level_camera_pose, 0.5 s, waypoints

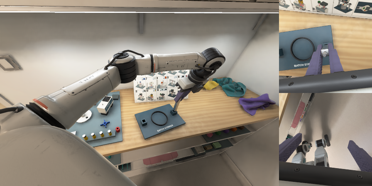R 393 231 6, 0 100 0, 53 0 -85, 128. L 221 367 383, -9 96 25, 93 0 36, 16. Base. Head 33 40. Camera 1360, 0 64 77, 100 0 0
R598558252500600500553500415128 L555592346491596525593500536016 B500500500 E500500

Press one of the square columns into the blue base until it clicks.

R598558251 L555595346491597524593500535000 E498500
